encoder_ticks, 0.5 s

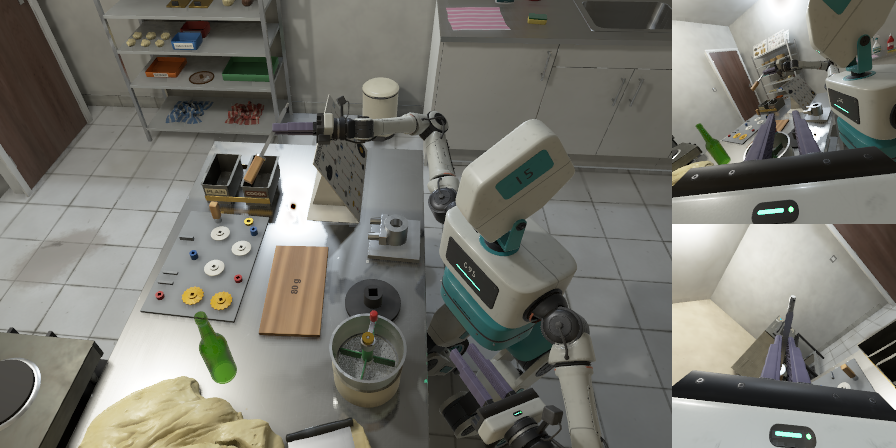R joints 64 121 -37 119 -131 35 117, 441 -588 407, 92 -39 7, -17 -55 -82, 10. L joints 48 57 1 98 -33 89 -46, 361 229 328, -5 -100 -7, -98 6 -18, 32. Torso joints 203. Base. Camera 781 549 1210, -29 -63 -72, -90 44 -3
2777,3423,1625,3404,554,2442,3382,10,2600,2695,2064,3163,1671,3061,1522,32,203,0,0,2048

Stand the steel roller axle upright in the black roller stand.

2764,3499,1685,3475,649,2469,3341,0,2598,2696,2065,3163,1671,3062,1521,32,203,0,0,2048
